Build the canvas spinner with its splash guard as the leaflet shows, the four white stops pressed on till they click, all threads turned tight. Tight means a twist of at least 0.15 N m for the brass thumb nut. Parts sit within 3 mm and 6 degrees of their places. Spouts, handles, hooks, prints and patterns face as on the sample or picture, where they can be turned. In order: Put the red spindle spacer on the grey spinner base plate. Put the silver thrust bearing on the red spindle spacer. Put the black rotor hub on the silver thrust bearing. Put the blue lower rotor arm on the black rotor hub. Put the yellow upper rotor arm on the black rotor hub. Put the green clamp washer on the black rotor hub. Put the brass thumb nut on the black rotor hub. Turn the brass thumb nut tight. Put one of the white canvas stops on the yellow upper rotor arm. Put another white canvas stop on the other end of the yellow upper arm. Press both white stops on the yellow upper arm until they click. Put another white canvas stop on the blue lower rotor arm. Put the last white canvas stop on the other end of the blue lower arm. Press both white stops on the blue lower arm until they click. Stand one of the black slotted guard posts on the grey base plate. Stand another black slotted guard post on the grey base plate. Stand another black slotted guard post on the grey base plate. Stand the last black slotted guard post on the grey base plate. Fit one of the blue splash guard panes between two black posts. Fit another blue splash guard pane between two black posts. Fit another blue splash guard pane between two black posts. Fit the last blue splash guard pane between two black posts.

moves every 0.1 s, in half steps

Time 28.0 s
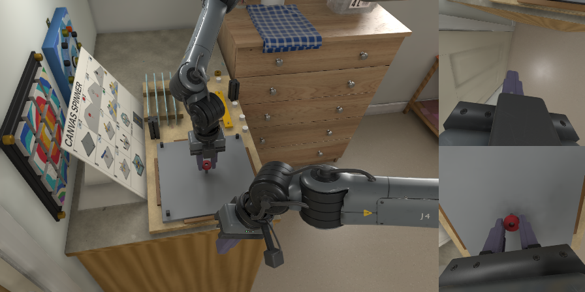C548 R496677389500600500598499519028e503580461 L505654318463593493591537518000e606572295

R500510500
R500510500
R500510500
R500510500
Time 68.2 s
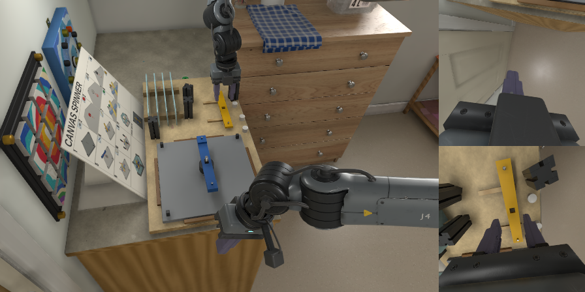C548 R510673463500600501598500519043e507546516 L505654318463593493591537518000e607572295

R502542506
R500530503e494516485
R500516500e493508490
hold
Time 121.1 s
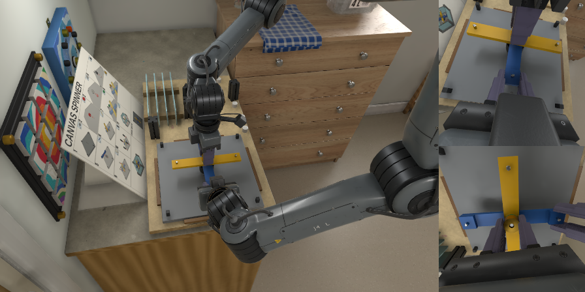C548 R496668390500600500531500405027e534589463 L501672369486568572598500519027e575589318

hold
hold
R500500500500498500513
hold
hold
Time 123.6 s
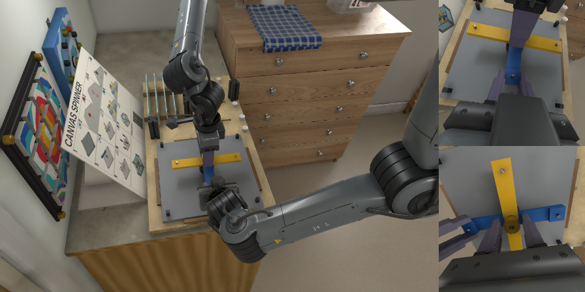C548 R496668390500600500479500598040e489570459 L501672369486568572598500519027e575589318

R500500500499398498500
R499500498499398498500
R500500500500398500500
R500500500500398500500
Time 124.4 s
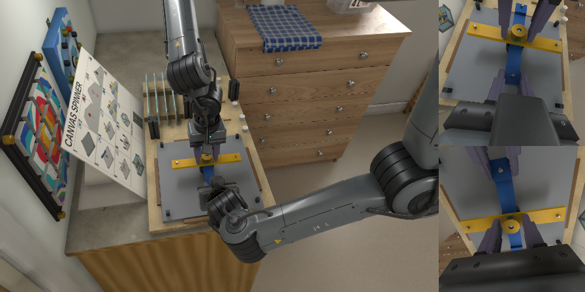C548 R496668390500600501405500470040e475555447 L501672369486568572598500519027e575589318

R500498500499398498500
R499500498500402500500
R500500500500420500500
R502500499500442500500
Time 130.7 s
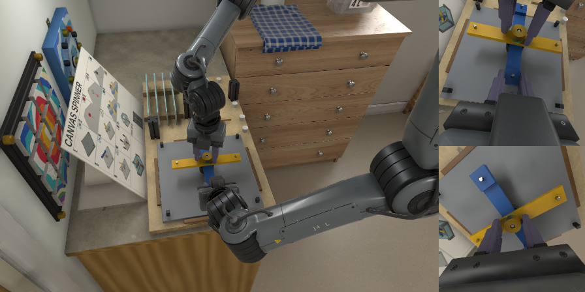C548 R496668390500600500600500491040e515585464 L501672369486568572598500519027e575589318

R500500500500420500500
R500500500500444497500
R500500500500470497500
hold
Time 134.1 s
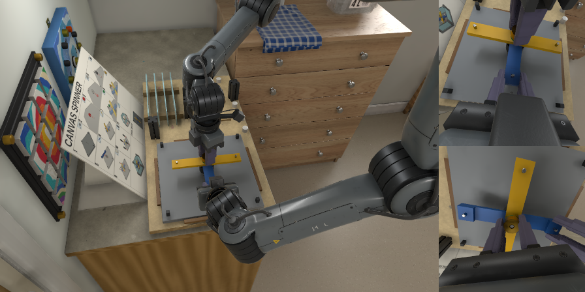C548 R496668390501600500553500415027e530589463 L500672369486568572598500518032e574589318

hold
hold
hold
R500500500500496500500 L500496497
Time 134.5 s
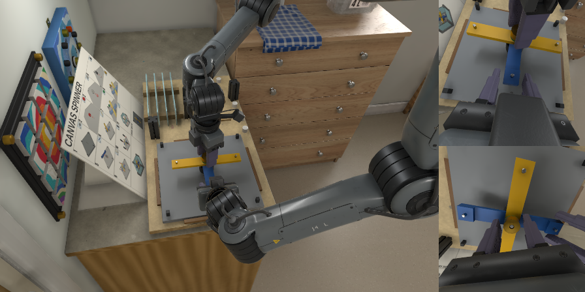C548 R496668390501600500553500415042e530589463 L500672369486568572598500518044e574589318

R499500498501482502500 L504490488
R497500500501462502500 L505482479502498499500
R497500500500442500500 L506474471
R500500500499430498500 L507472468500500500500
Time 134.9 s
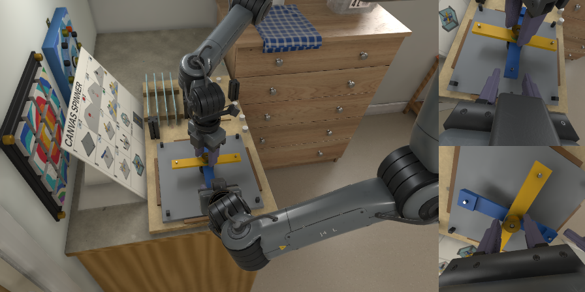C548 R496668390500600500578500438042e525588463 L502668364486567573598500519044e577589315

R502500499499426498500 L506476474
R500500500500430500500 L503484483
R500500503500446500500
R500500500502464499500 L502498499
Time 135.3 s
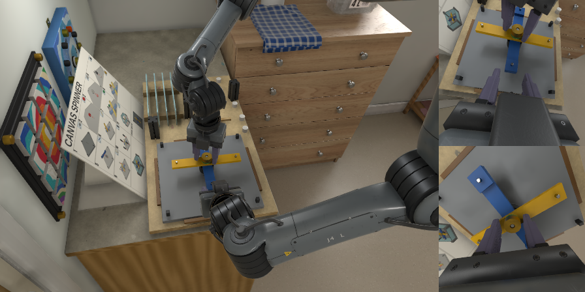C548 R496668390500600500598500480042e516585464 L502665361486567572598500519044e579588313

hold
R500500497500496500500
hold
hold
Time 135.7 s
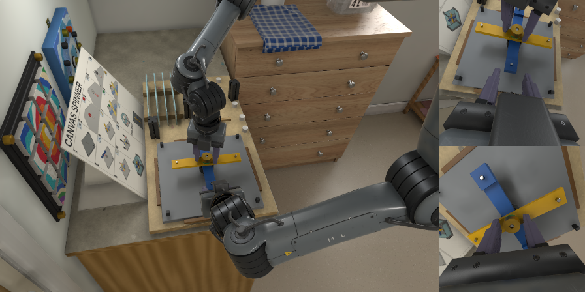C548 R496668390500600501599500485042e515584463 L502665361486567573598500519044e579588313

R500488500 L499498488494498502496
R501474502e503500500 L500496476485498503490
R506458505e509504499 L503492459476496505500
R508448514 L501490450471494508484
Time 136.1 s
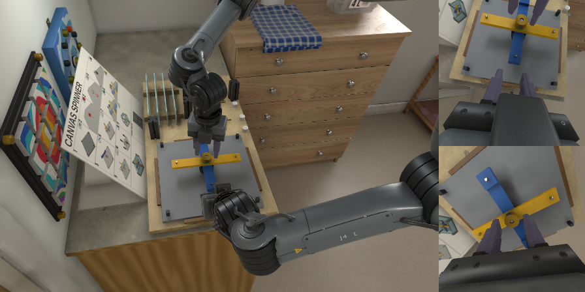C548 R496663390500600500599500484042e516585464 L502664356483574565598504521035e583587311

R516458523500496500500e504500512 L504490451471494508500
R524474534500492500500e456476538 L503490456473496507500
R530490552500490500497e442464560 L500490456473496507494
R542508570502486499500e469466578 L500488451470494506500
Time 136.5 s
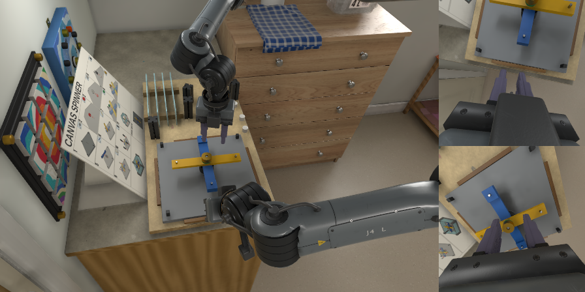C548 R502657400499600500600501491042e510581471 L503661344476586544596515522022e592584309

R557522580500482497500e505470590 L504488446469494507493
R558528582499482498500e522470594 L504486443469494507500
R556528583499484498500e521466593 L502486444469494507494
R556528583500484500500e518458588 L502484444467494509500
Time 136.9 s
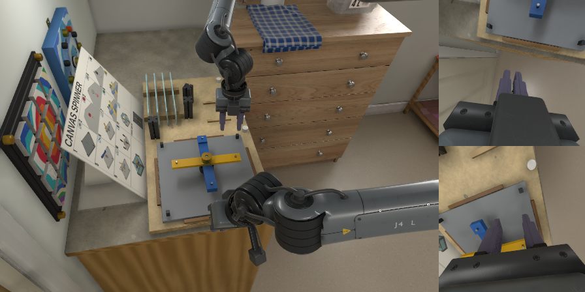C548 R515663418500600500600500504039e513574491 L504658331470593521594526522009e601580306

R554526580498482501500 L502484444467494509500
R553526578498482501500 L504484443467494509500
R544528569500486500497 L501486450470494506491
R534532552500488500500 L501488460476496505500
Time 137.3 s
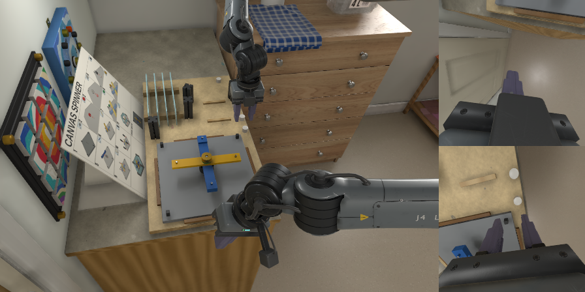C548 R526669434500600500599500516036e515565506 L504655320465594498592535518000e606574299

R521538534498492501500 L500492473485496503500e504488478
R515546521 L502496486492498503500e504494492
R509546513 Le502498499
R502536503
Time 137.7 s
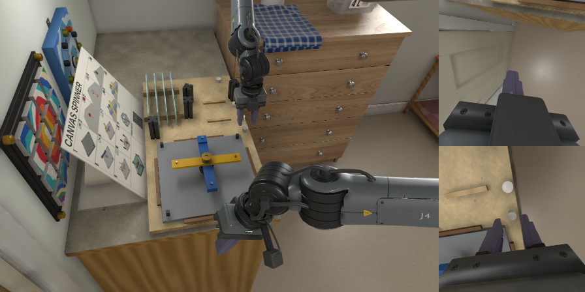C548 R529678439500600500598501519036e516565506 L505654317463593493591537517000e607573296

R500524500
hold
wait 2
R498500501
hold
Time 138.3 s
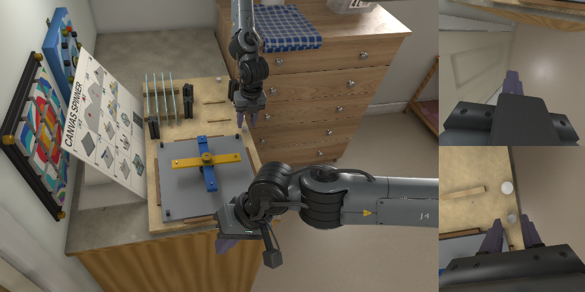C548 R529681439500600500598501518036e517566505 L505654317463593493591538517000e607573296

hold
R500512500502500499500
R498524501
R500528500
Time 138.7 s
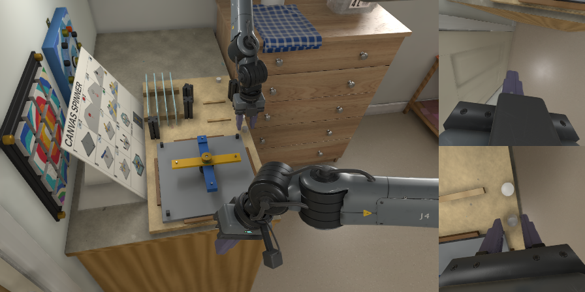C548 R528684439500600500598500518036e517567504 L505654317463593493591538517000e607573296

R501528502
R500518500
hold
hold
R500500500499500498464
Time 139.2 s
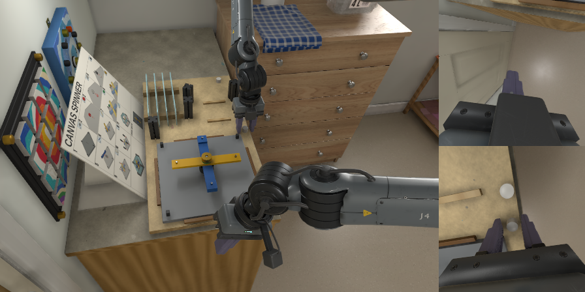C548 R528687439500600500598500518036e517569502 L505654317463593493591538517000e607573296

hold
R500500500
hold
hold
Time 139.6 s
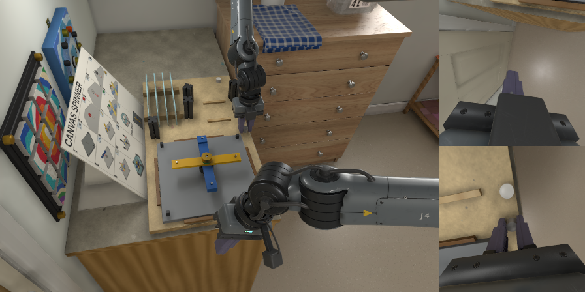C548 R528687439501600500598499518019e517569502 L505654317463593493591538517000e607573296

hold
hold
hold
R500486500
R499470498
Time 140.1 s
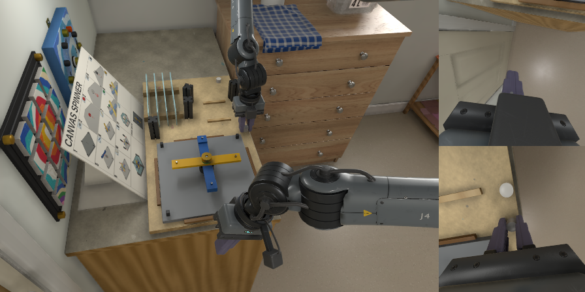C548 R529685439501600500598499518019e517568502 L505654317463593493591538517000e607573296

R491454494
R484444487
R469446470
R453456455e478508479
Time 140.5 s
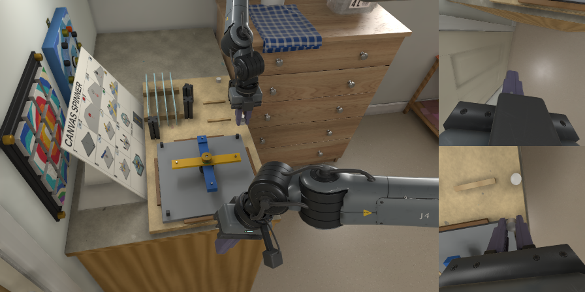C548 R525675435501600500598500518019e516565505 L505654318463593493591538517000e607573296

R439464438e470522458
R428466429
R424468427
R424470427
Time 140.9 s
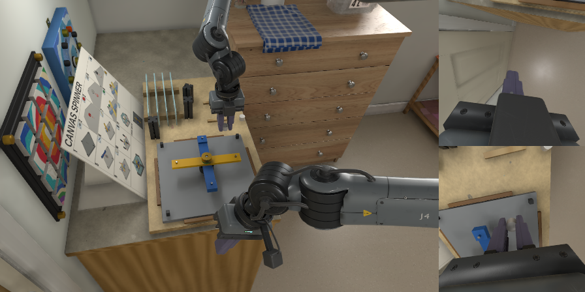C548 R510667420501600500598499518019e509571494 L505654317463593493591538517000e607573296

R426470427
R426468427
R425468428
R425468428e447494418
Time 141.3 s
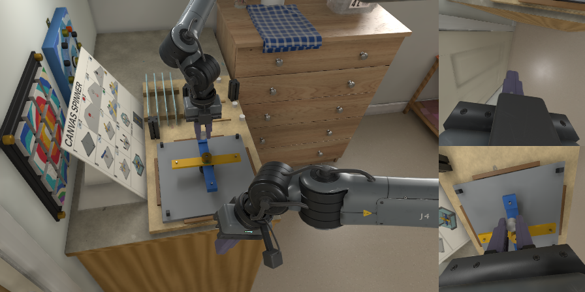C548 R493660404501600500598499518019e501574477 L505654317463593493591538517000e607573296

R428470429e432474418
R433474432e426462423
R442490445e448470436
R457510460
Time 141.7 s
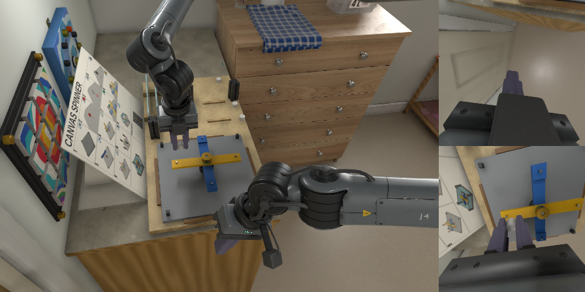C548 R477655389501600500598499518019e487568460 L505654317463593492591538517000e607573296

R475534476
R490548490500500500500
R498546497
R500534500
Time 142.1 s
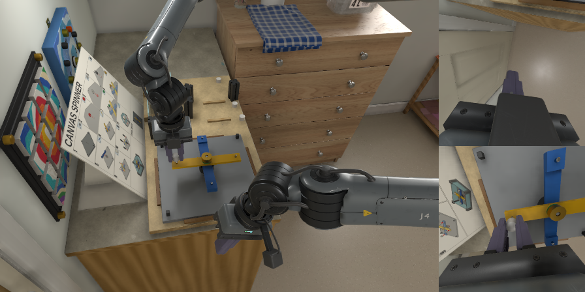C548 R475665386501600500598499518019e488569455 L505654317463593493591538517000e607573296

R500518500
hold
R500500500
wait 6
R500502500
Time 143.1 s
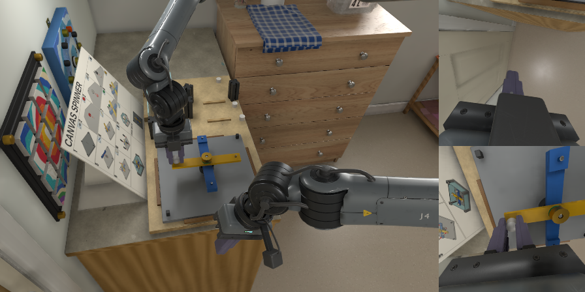C548 R475666386501600500598499518019e488570455 L505654317463593493591538517000e607573296

R500504500
R503506500
R501506502
R500508500
